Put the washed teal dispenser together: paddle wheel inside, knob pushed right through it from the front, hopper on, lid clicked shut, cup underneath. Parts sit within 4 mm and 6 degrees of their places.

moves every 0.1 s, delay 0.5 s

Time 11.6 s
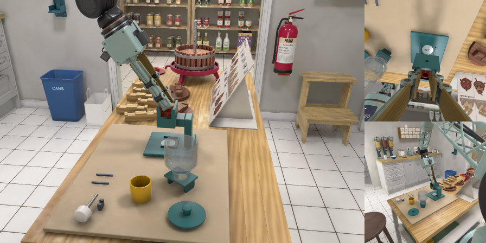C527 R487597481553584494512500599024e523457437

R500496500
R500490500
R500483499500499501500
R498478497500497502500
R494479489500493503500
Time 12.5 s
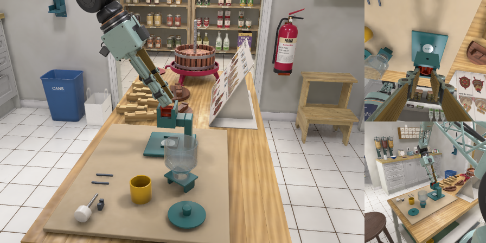C527 R486591481552585495510500600032e525451435

R480507462499483507500
R480509463498483507500
R479510463497483507500
R480511463497483507500
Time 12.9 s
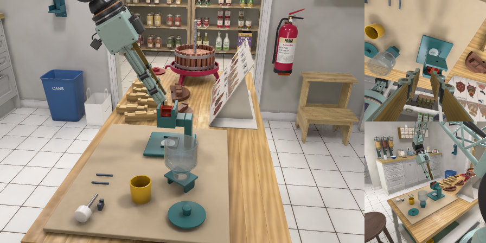C527 R480588469546589505490500599044e525441423

R480511463497483507500
R480512463496483507500
R481512463495483507500
R481513463495483506500
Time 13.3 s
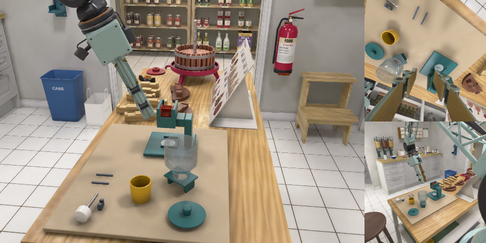C527 R472592453535593514464500593050e523434410

R481513463494483506500
R480514464494484506500
R481515465494484506500
R480515463493483505500
